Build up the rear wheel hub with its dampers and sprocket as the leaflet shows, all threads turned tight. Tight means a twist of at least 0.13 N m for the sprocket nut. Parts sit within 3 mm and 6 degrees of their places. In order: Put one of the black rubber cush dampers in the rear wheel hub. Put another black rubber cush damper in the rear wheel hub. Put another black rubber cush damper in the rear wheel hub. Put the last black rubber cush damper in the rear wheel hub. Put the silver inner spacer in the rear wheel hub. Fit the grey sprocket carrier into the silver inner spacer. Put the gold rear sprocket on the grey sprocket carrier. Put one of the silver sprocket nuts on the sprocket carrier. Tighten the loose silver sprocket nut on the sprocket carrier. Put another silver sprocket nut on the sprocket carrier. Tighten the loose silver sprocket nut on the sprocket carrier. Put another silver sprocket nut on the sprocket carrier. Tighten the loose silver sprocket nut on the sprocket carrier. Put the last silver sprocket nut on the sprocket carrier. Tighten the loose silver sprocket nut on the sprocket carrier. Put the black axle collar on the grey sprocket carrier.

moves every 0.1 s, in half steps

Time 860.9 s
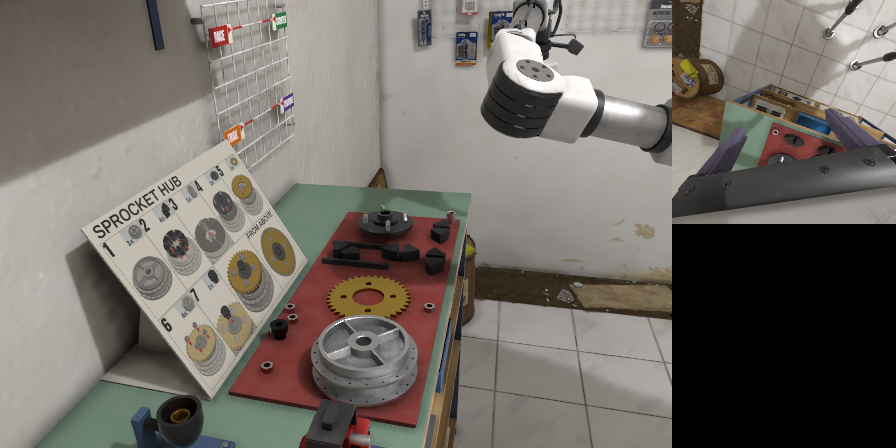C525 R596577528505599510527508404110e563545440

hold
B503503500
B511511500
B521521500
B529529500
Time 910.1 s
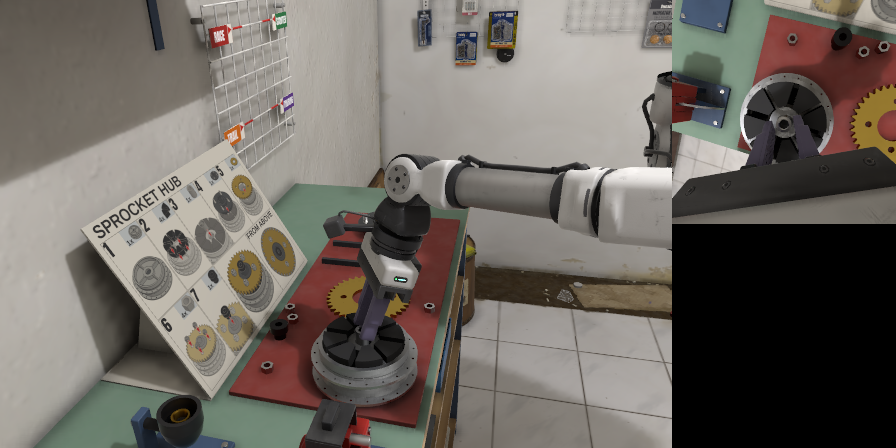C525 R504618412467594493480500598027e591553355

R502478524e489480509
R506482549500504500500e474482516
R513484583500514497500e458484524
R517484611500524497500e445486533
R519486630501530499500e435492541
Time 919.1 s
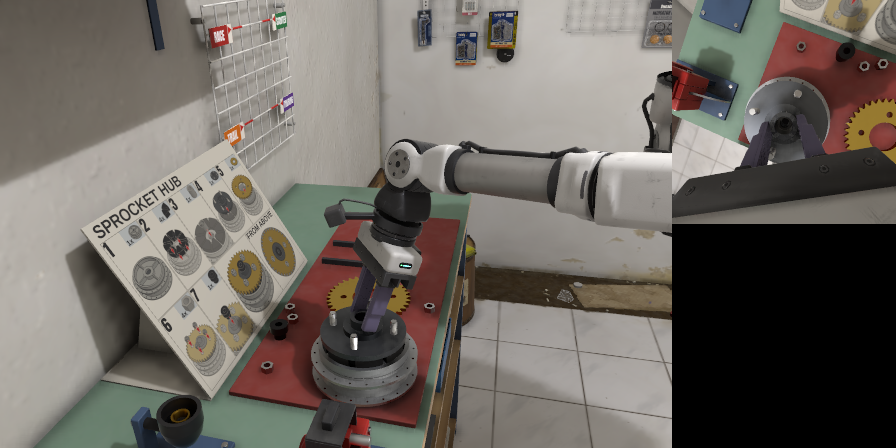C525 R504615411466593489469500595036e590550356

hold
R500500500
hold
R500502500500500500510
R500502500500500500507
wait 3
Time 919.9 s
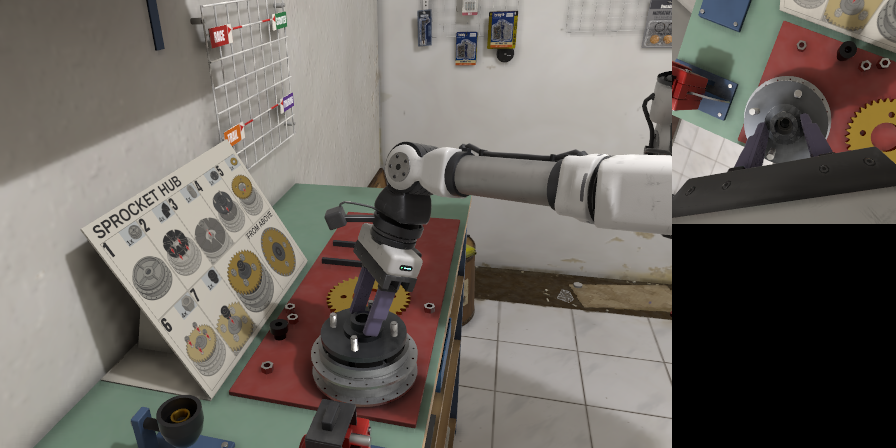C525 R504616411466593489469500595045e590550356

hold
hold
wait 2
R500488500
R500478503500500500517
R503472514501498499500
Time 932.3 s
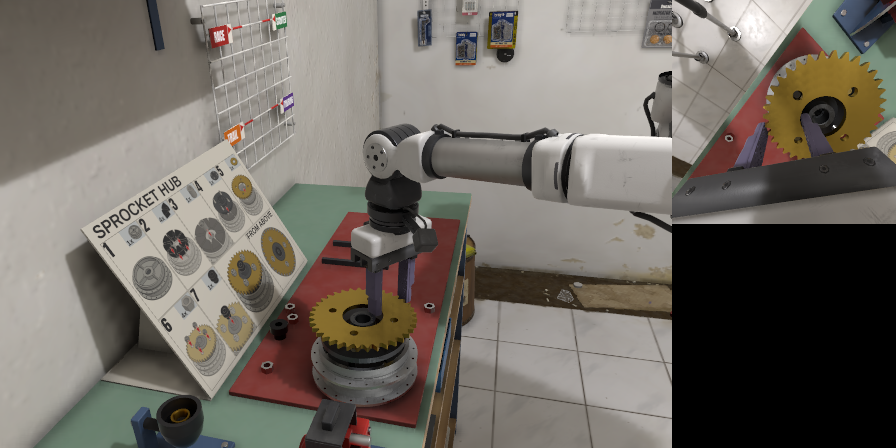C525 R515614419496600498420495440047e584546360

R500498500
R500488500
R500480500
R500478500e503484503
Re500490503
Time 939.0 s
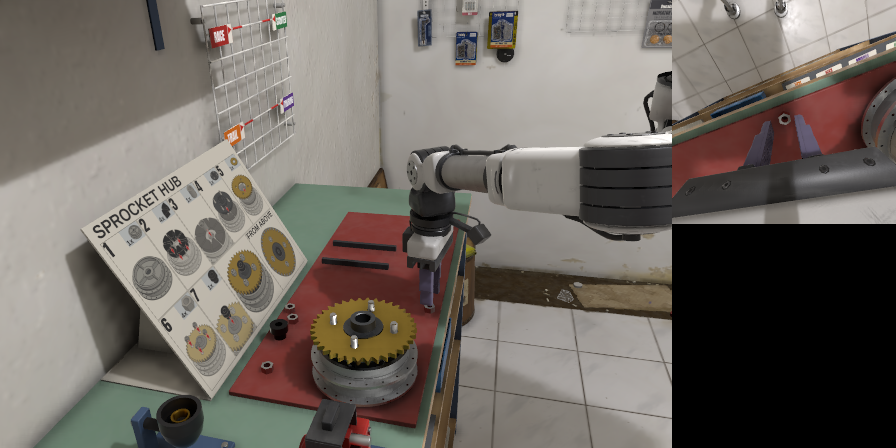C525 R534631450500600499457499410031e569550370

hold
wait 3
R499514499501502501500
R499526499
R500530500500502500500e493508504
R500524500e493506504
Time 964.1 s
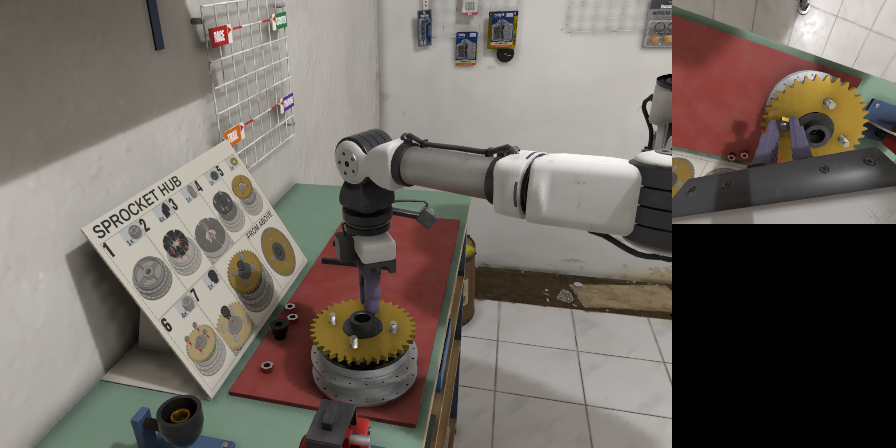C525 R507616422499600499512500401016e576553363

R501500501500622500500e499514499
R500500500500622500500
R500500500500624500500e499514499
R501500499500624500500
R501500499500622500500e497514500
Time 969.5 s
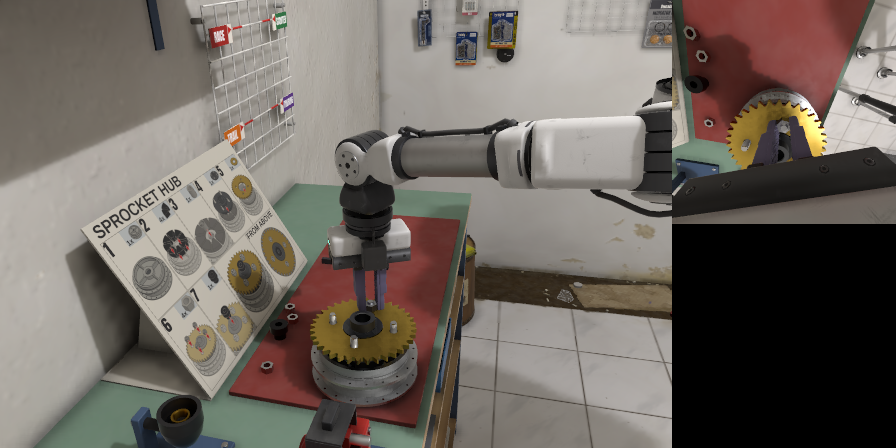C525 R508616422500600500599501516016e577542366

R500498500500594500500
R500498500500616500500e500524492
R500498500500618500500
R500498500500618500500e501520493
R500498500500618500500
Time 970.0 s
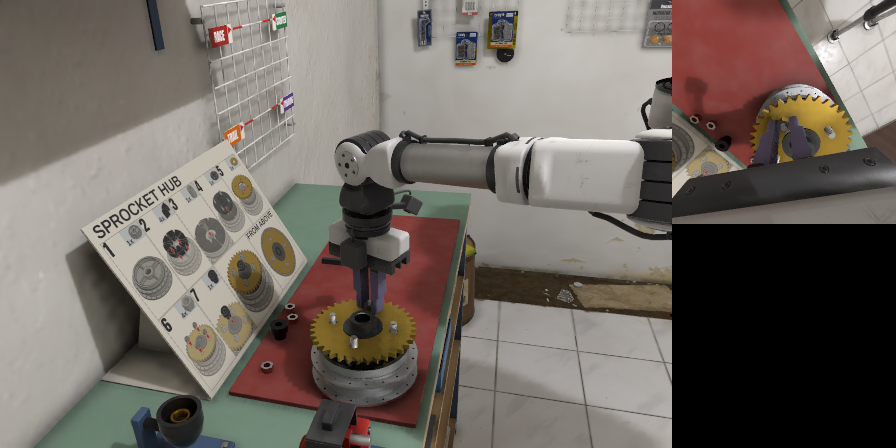C525 R508616422499600500570500429016e577548364

R500498500500618500500e500520494
R500498500500618500500
R500498500500618500500e498520496
R500498500500618500500e501514496
R500498500500618500500
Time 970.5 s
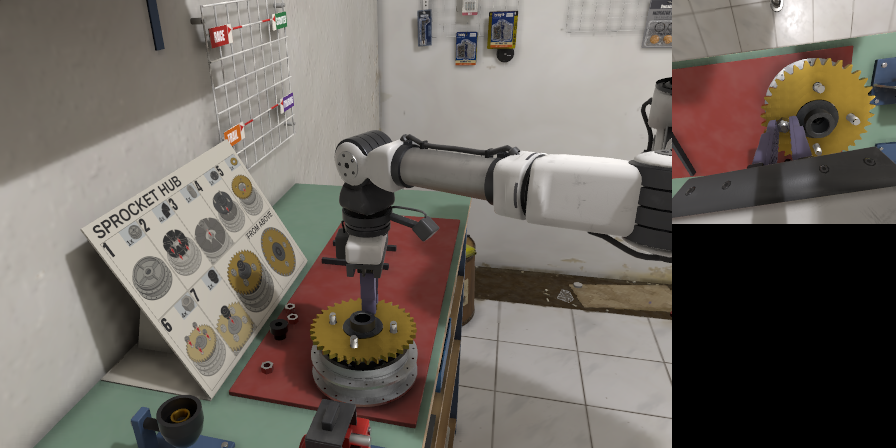C525 R508616422499600500472500404016e577553363

R500498500500618500500e500514497
R501498499500618500500
R501498499500618500500e500514497
R499498499500618500500
R499498499500618500500e497512500
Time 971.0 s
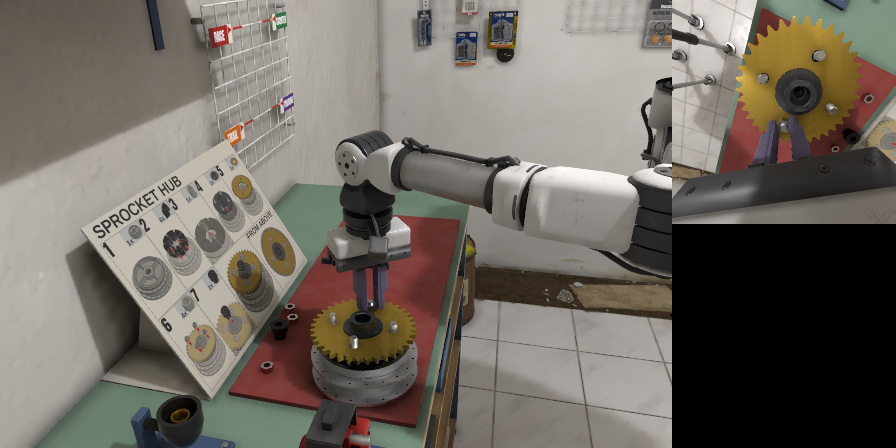C525 R508616423500600500403500478016e576558363

R499498499499618501500
R499498499499618501500e503508497
R499498499500616500500
R499498499500616500500e503506497
R499498499500618500500
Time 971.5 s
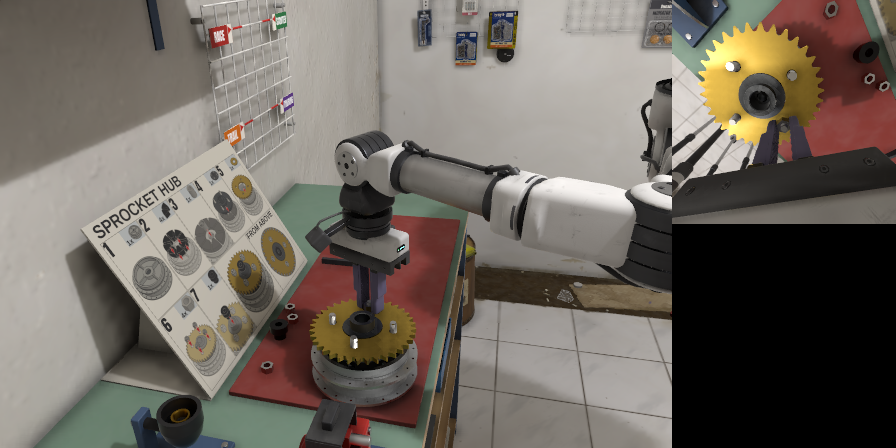C525 R508617422500600500432500573016e576561363

R499498499499612501500e503506497
R499498501501574501500
hold
R501498501500506500500
hold
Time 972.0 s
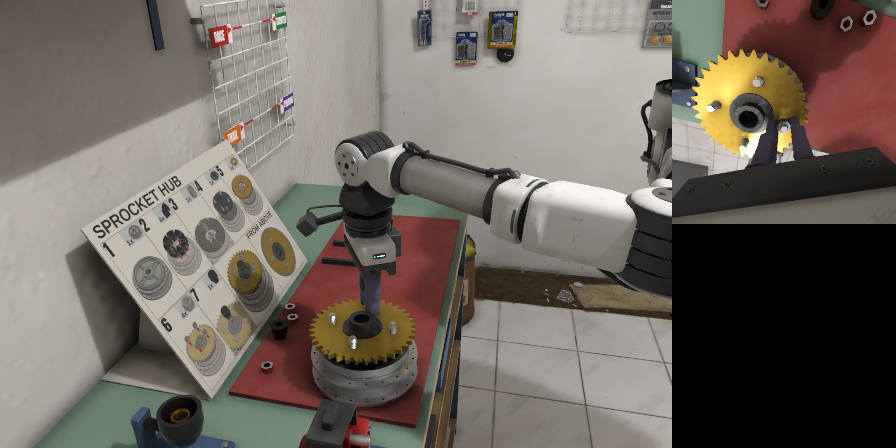C525 R508616422499600500478500598018e576562362

R500498500500502500510
R500498500500500500508
hold
hold
hold
hold
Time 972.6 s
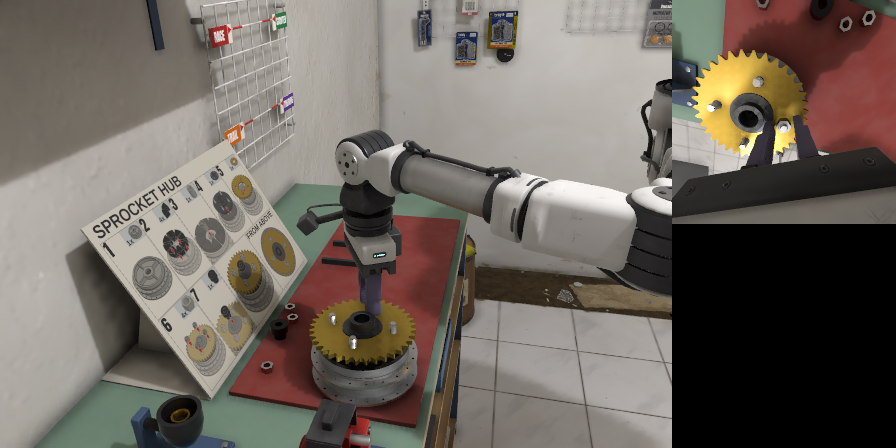C525 R508616422499600500478500598026e576562362

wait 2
R500488500
R497476503500500500504
R489472512500498503500
R477478522500490506500
R457484537502470515500e471488522
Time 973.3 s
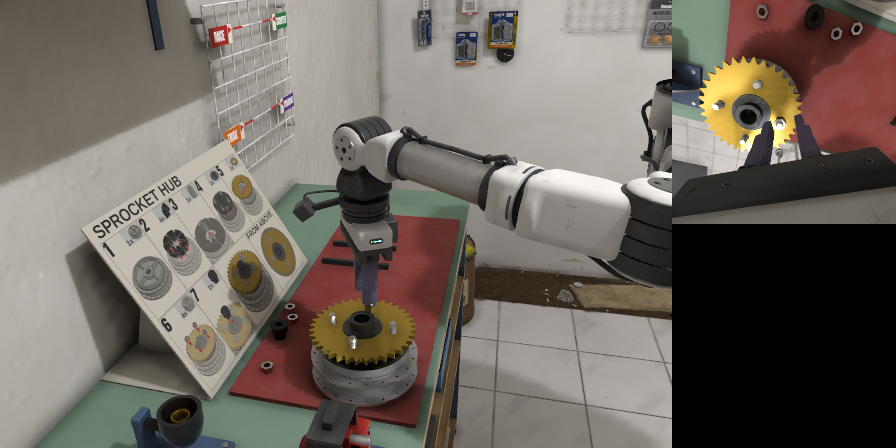C525 R505611425497600500476500597030e574560364

R440492550504448525500e467488527
R429504562509428528500e463494531
R425514566515416525500
R425522566519410518500
R432532565521408506500
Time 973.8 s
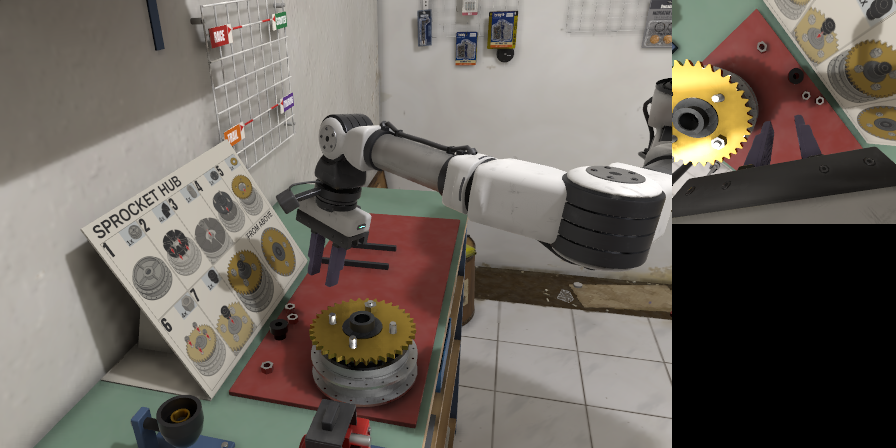C525 R488613440477597500424482563030e563561373

R438546560519408491500e435528573
R445556556515412475500e431526589
R456562547509426470500
R470562538503444473500
R481552523501464482500
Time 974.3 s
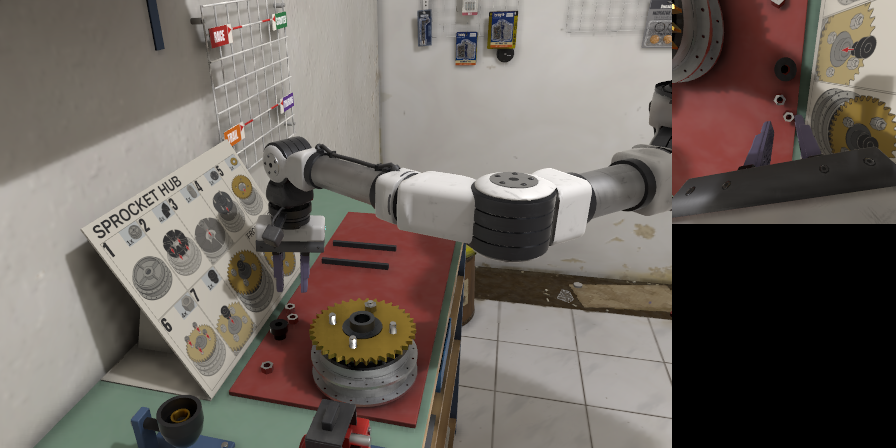C525 R475626453495600500400495497030e547569394

R488536513500480492500
R493518504
R499506501500498500500
hold
hold
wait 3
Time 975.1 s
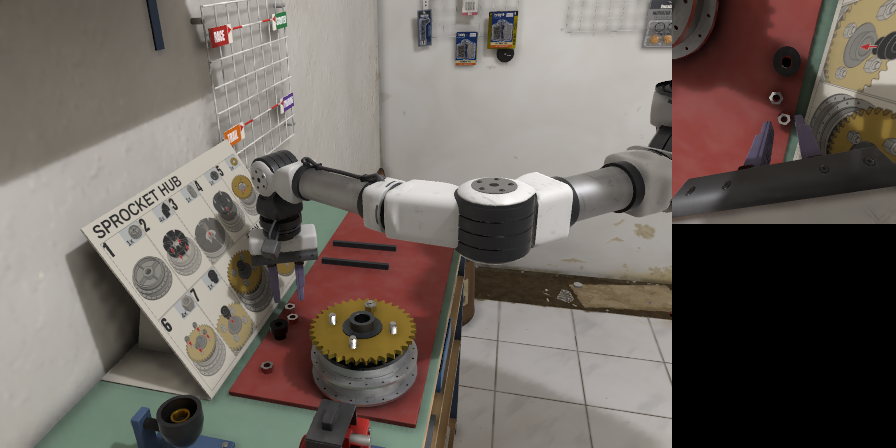C525 R473631455500600500401500488030e545572399

R500512500
R500524500500502500500
R500530500
R500524500
R500514500
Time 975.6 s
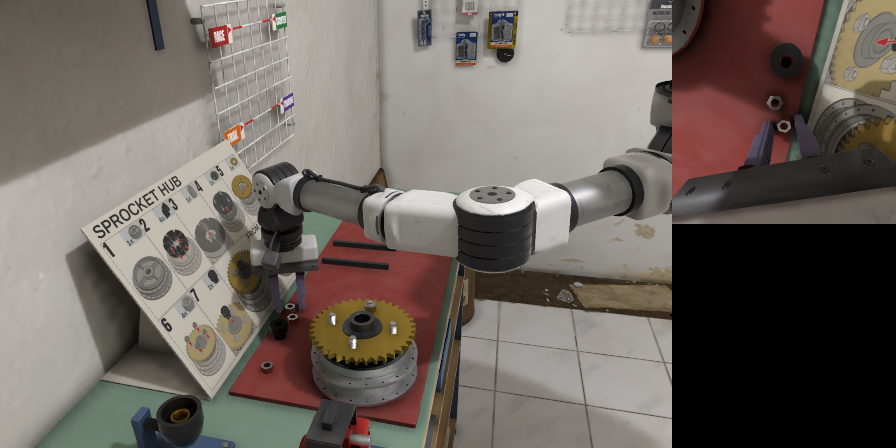C525 R473637455500600500401500489030e545575399

hold
R500500500
R500500500500500500477
hold
hold
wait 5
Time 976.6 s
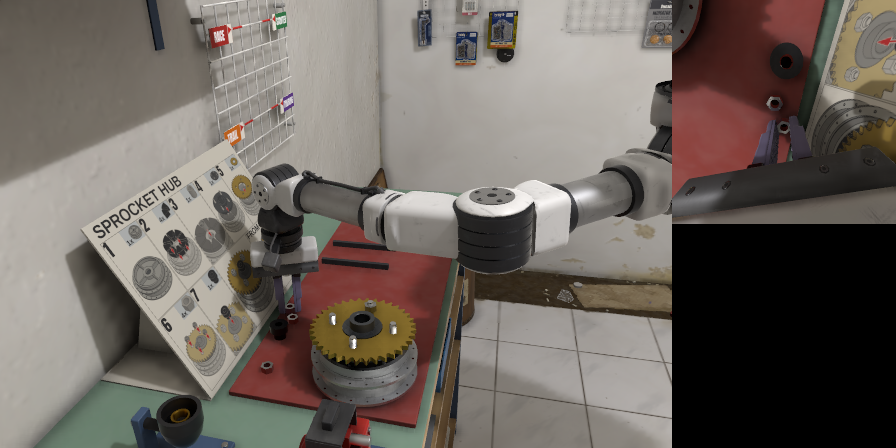C525 R473637455500600500401500489016e545575399

R501486499
R503472497499496501500
R504454490502482507500
R506446481503464514500e517470461
R507446471506438520500e528470447
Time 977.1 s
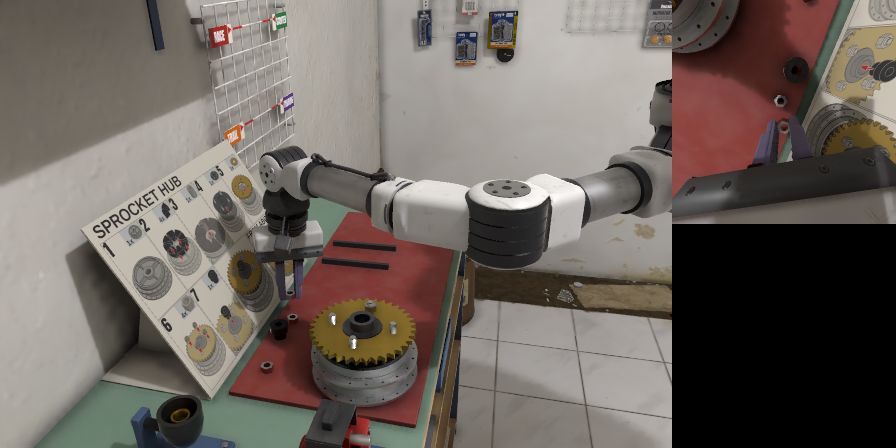C525 R474627452492600500405493471016e547571394

R509450467511420524500e536474441
R511456464515412525500e544482435
R514460461519410523500
R514460458523410522500
R515468457525408518500
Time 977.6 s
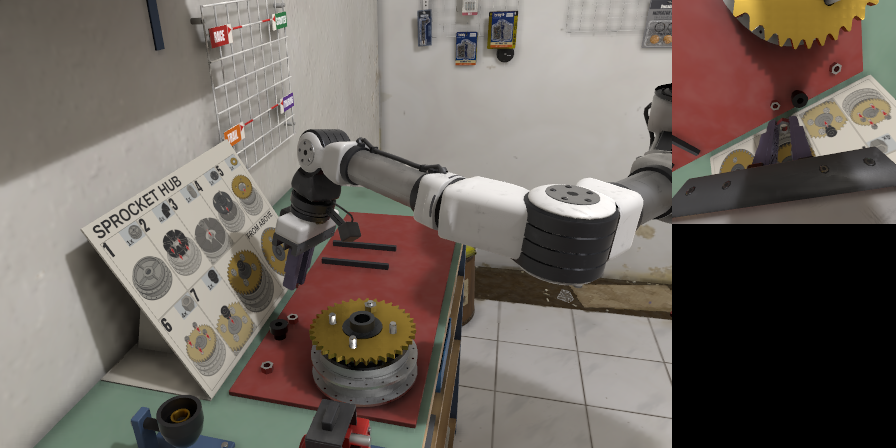C525 R478616442470595501457488410016e558567378

R518474457526408510500e537500458
R521478457528408505500e534500466
R522480455528408502500e533502468
R522484455528408499500e526514475
R521482457528408499500e525510476
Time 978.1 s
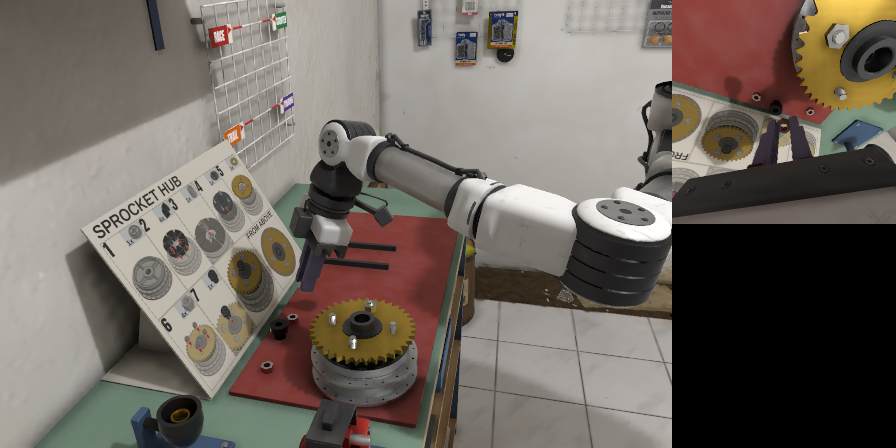C525 R483611431467594498538512408016e566568369

R522488453528408499500e526512475
R525490452528408496500e527510476
R528492452528408491500e523510481
R529492451525408485500e516504485
R532494448522410479500e512500490
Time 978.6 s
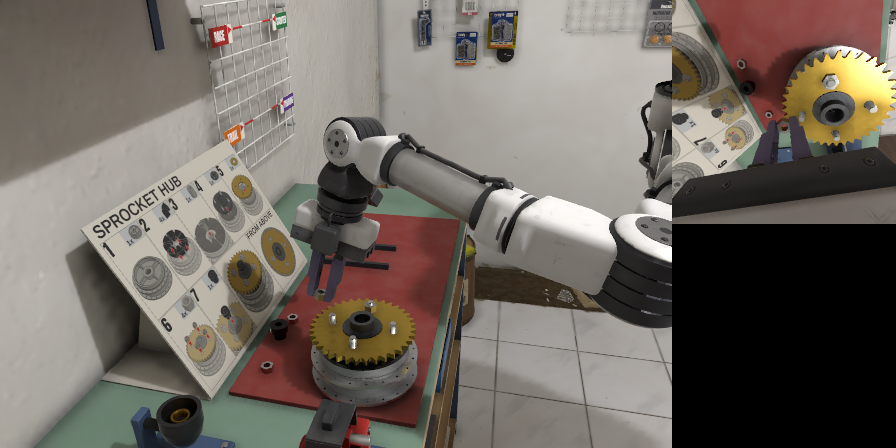C525 R490608418476597497593522470016e573571364

R535498445518410475500e510500493
R535502442515412473500e511498491
R535506442512420476500
R535510445508434480500
R525512458505454488500
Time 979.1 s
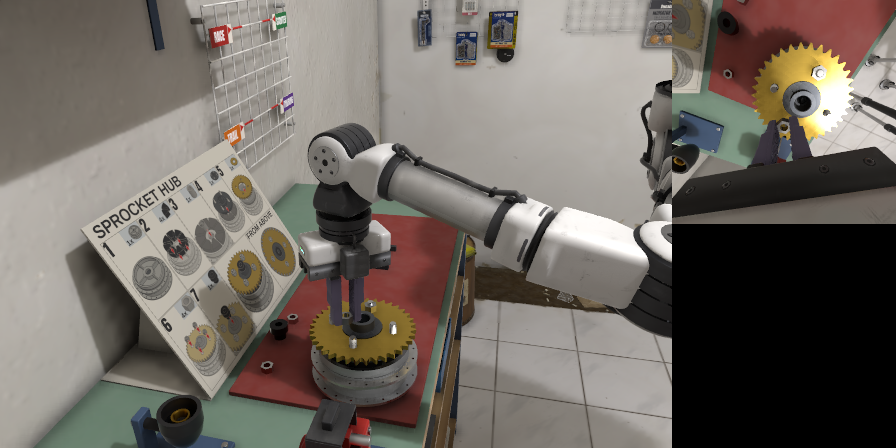C525 R499609403498600499592502539016e577572361

R516510471503474494500
R507506487500488497500
hold
hold
hold
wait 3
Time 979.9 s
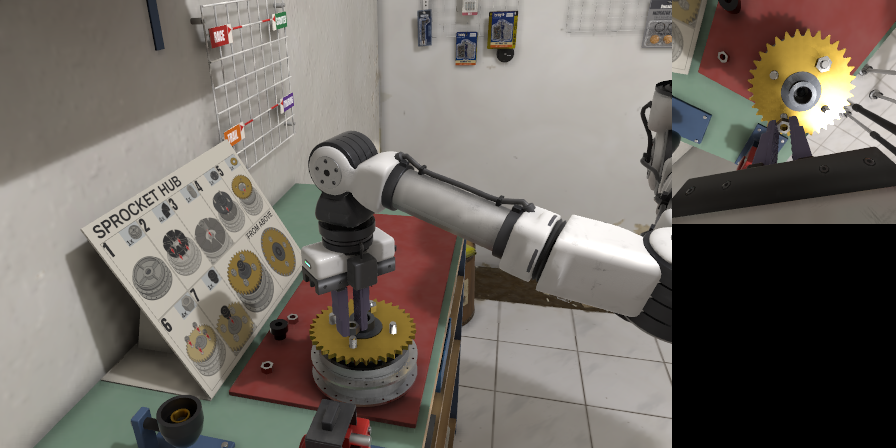C525 R501611401500600499588500547016e579573360

R500510500
R500518500501500501500
R500524500e510474493
R499522499
R501514499
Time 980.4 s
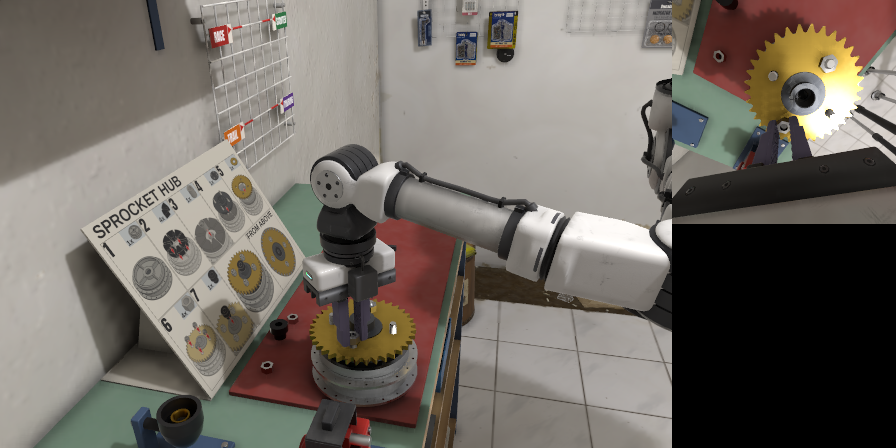C525 R501615401499600500588501547016e580570359

R500506500
hold
hold
R500502500500550500500
R500500500500598500500e499500499
R500500500500622500500
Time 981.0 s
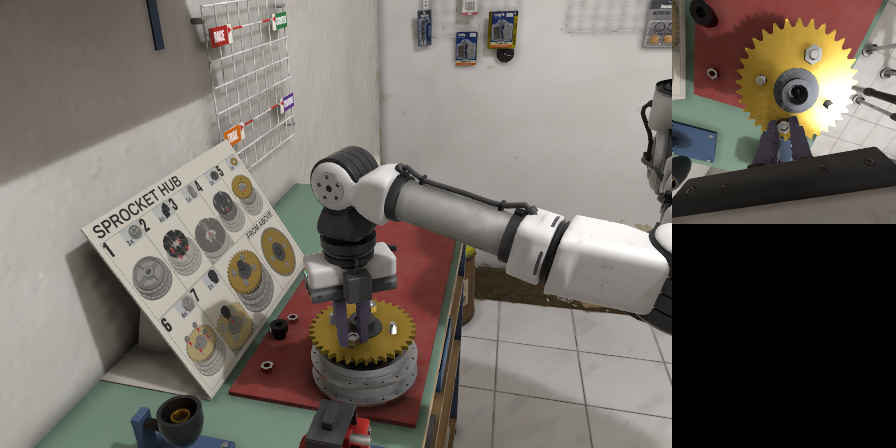C525 R501615401499600500599500515016e580571359

R500500500499622501500e501498499
R500502500499622501500
R500502500500622500500e501498499
R500502500500622500500
R500502500500622500500e501498499
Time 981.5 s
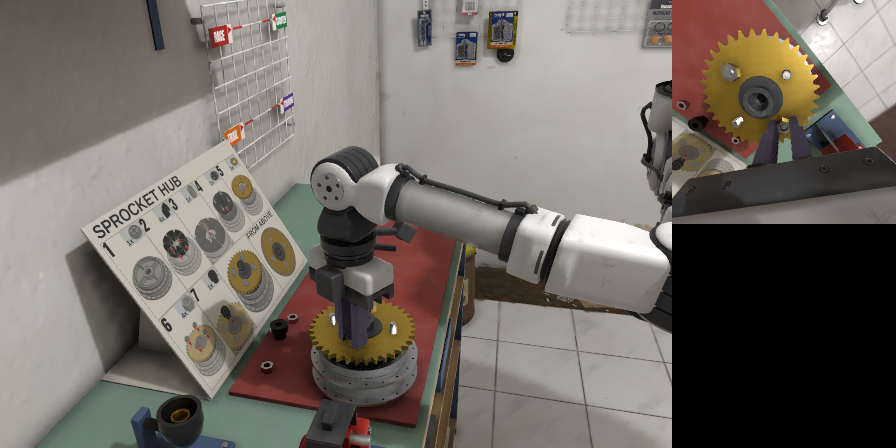C525 R501615401499600500559500419016e580571359

R500500500499622501500
R500500500499622501500e501498499
R499502499500622500500
R499502499500622500500e497498500
R499500499499622501500
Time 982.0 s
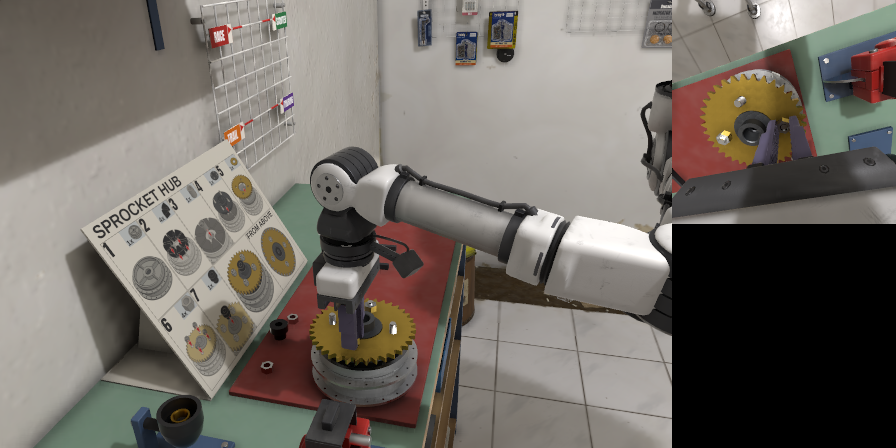C525 R501615401500600500455500411016e580571359

R499500499499622501500e499496499
R499500499499622501500
R499500499499622501500
R499500499499624501500e501498499
R499502499499624501500
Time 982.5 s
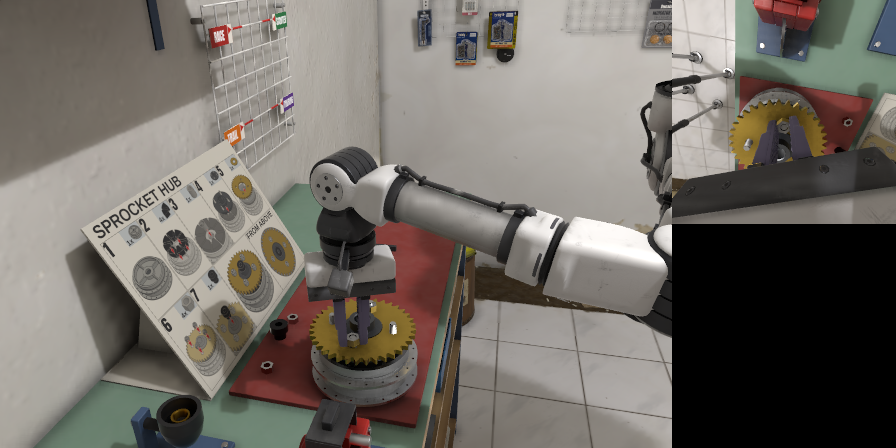C525 R501615401500600500400500500016e580571359

R499502499499622501500e499494499
R499502499499622501500
R500502500499622501500
R500500500500622500500e499498499
R500502500500622500500
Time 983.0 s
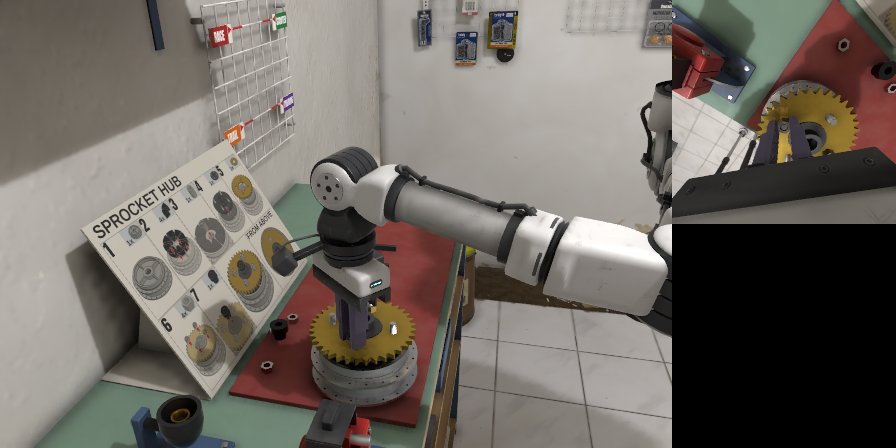C525 R501615401500600500454500589016e580571359

R500502500500614500510
R500500500500574500508e500500497
R500500500500530500500
hold
hold
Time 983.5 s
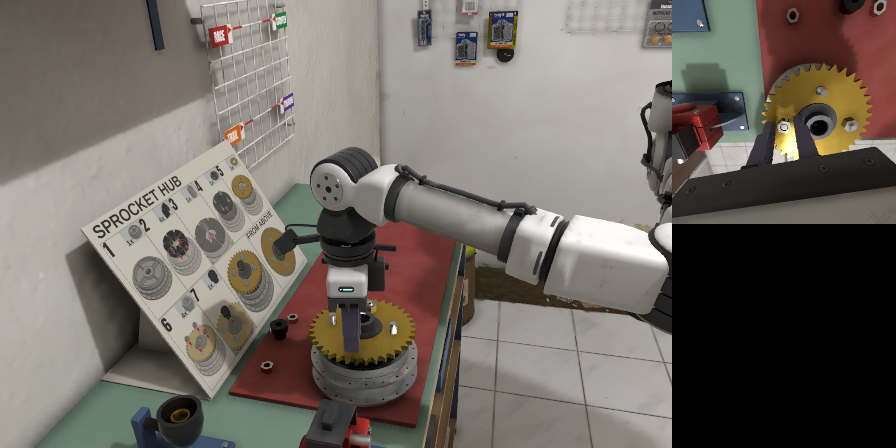C525 R501615401500600500508500600026e580571359

hold
hold
hold
hold
R500500500500452500500
R500500500500402500500e500502500
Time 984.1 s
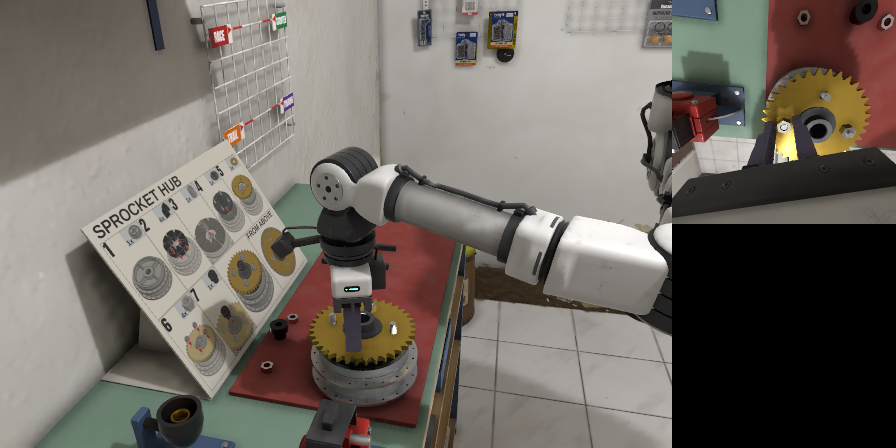C525 R501615401500600500486500599024e580571359

R500500500500380500500e500500500
R500500500500380500500e501494499
R500500500500378500500
R500500500500378500500e501498499
R500500500500378500500
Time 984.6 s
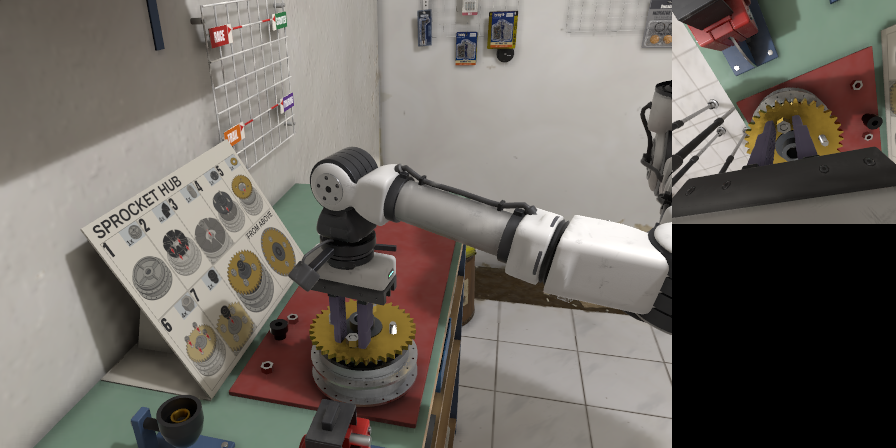C525 R500615401500600500406500533024e580571359

R500500500500378500500e501498499
R500500500500378500500
R500500500500380500500e501498499
R500500500500380500500
R500500500500378500500e500500500
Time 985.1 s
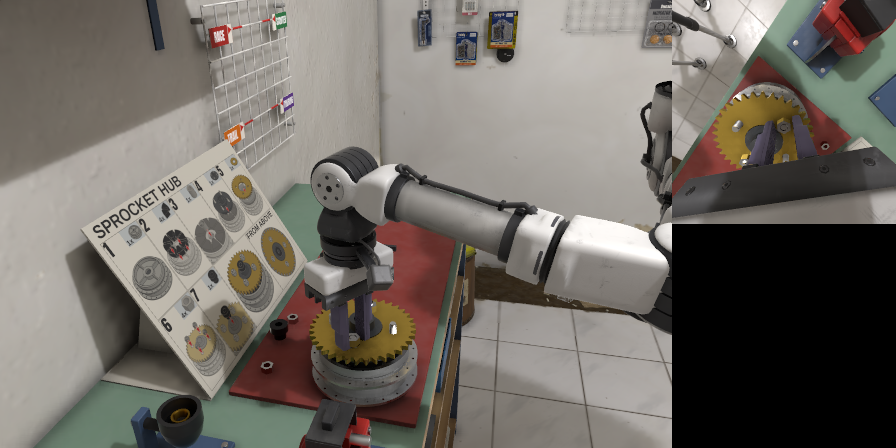C525 R501615401499600499427499432024e580571359

R500500500500378500500
R500500500500378500500e499496499
R500500500500378500500
R500500500500378500500e499496499
R500500500500380500500
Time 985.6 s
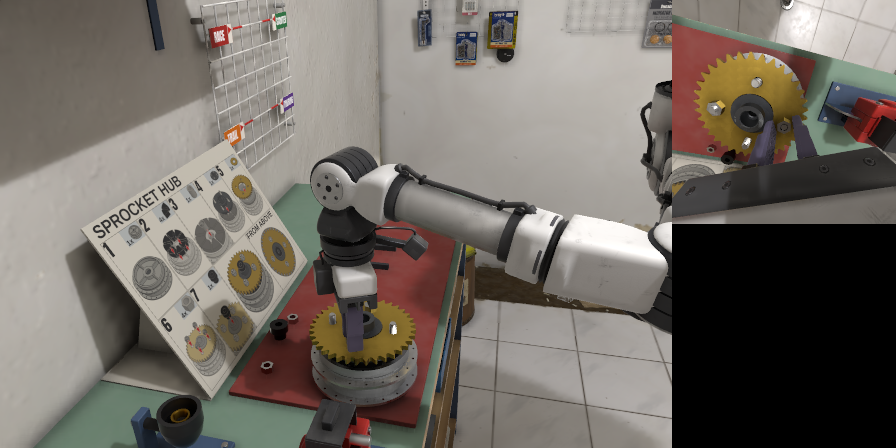C525 R501615401500600499527499404024e580571359

R500500500501380501500e501498499
R500500500501378501500
R500500500500378500500e500496497
R500500500501378499500
R500500500500380500500e499498499
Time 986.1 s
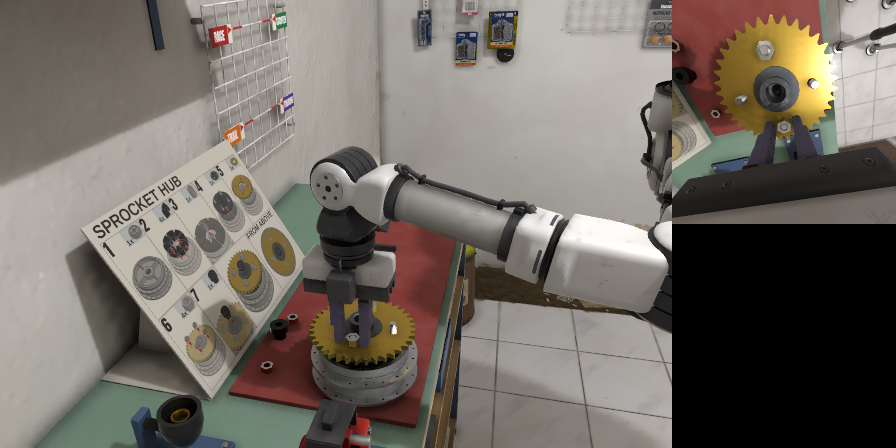C525 R501615401500600500598500480024e580571359

R500500500500380500500
R500498500500386500483e500496497
R500500500501426501500
hold
R500500500500496500500
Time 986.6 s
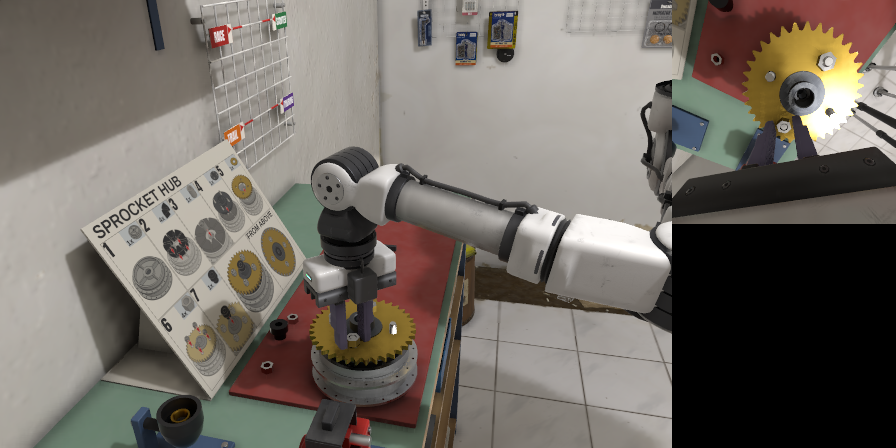C525 R501615401499600500590501543019e581571359

hold
hold
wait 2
R500500500500548500500
R500500500500598500500e499500499
R500500500500620500500
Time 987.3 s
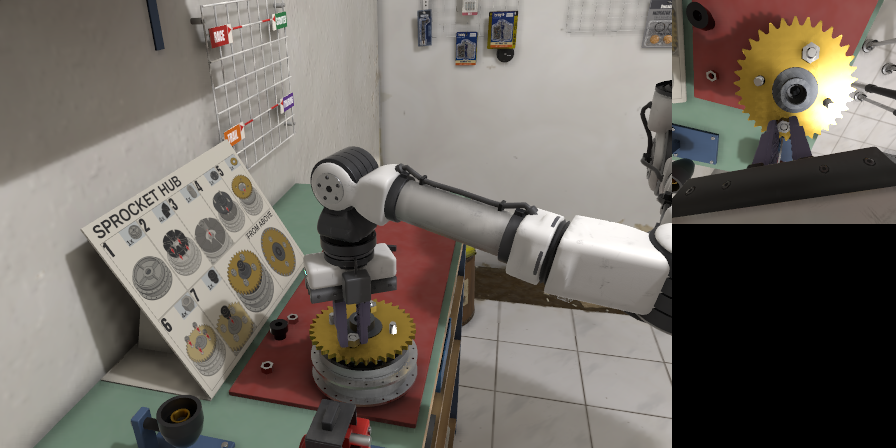C525 R501615401499600500599501511016e580571359

R500500500500622500500e501498499
R500500500500622500500
R500500500500622500500e497496500
R500500500499622499500
R500500500500622500500e497498500
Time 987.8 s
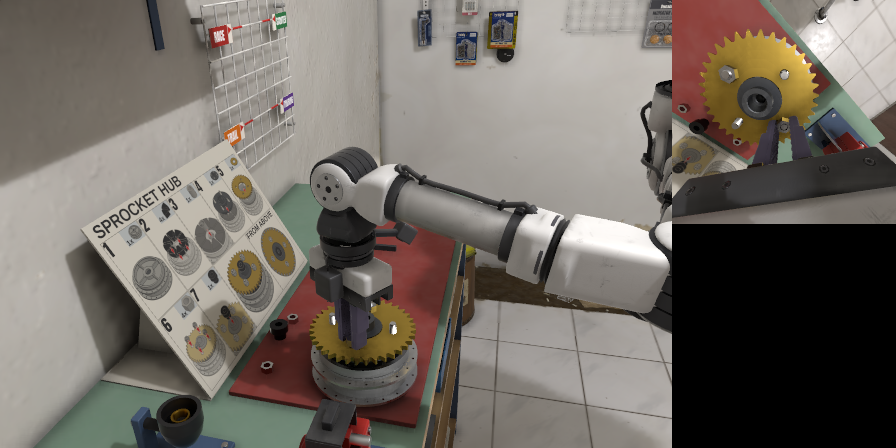C525 R500615401500600500556500417016e580571359

R500500500500622500500
R500500500499622501500e501498499
R500500500499622501500
R500500500500622500500e501498499
R500500500500622500500
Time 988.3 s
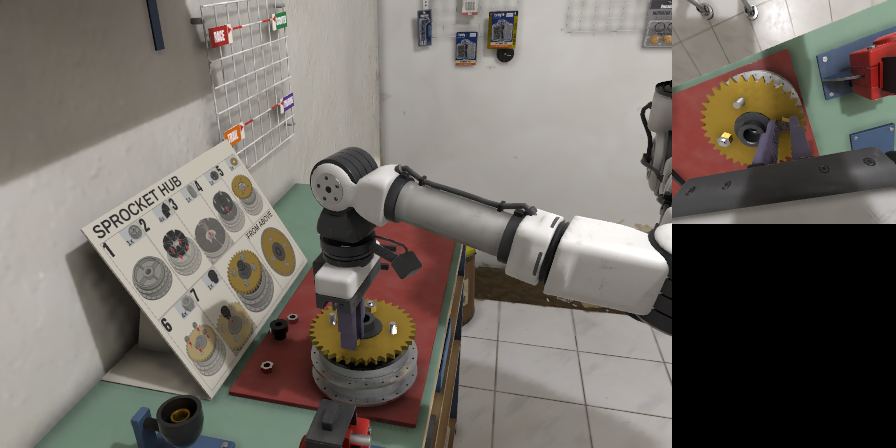C525 R501615401500600500452500412016e580571359

R500500500500624500500e500500500
R500500500500624500500
R500500500499622501500e499494499
R500500500499622501500
R500500500500622500500e499496499
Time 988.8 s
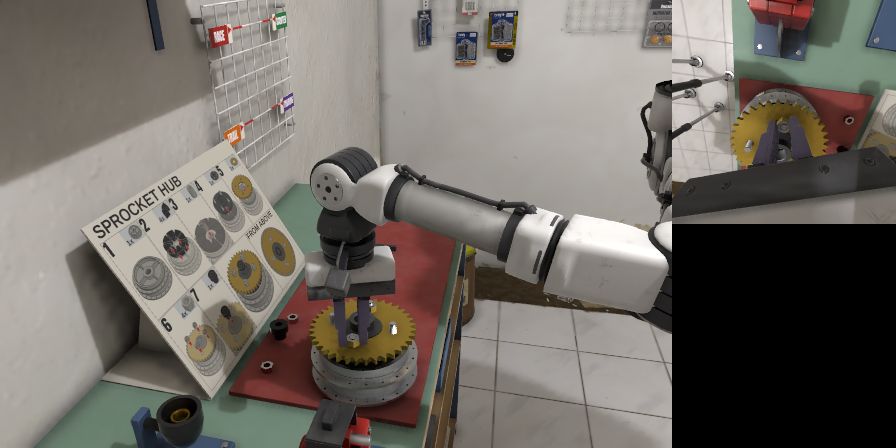C525 R501615401500600500400500504016e580571359

R500500500500622500500
R500500500500622500500e501498499
R500500500500622500500
R500500500500622500500e500500500
R500500500500622500500
